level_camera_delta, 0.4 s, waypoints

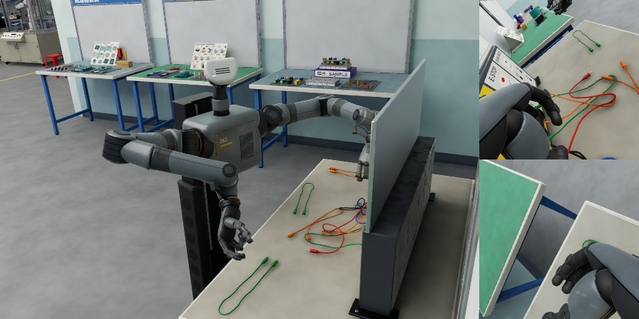R -35 716 1063, 59 23 -77, -55 81 -18, 36, tips 17 20 123, 26 73 124, 6 73 124, -13 41 66. L 423 731 1487, 0 100 0, 48 -1 88, 14, tips 17 -25 108, 26 -68 109, 6 -43 75, -13 -40 67. Base. Camera 921, -2 39 92, 100 6 0

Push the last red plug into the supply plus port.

R500500500t500500500i500500500m500500500r500500500 L496501496501502500500t500499499i500500500m500500500r500500500 B500500500
